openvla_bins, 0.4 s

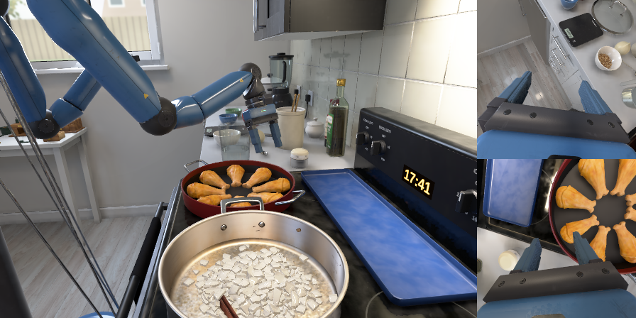R 93 -40 916, 27 96 6, -86 27 -43, 63. L -373 -253 1222, 38 50 78, 84 16 -52, 94. Base. Camera 388, -3 -94 -34

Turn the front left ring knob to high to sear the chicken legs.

170 101 114 96 88 97 157 128 128 128 128 128 128 255 128 128 128
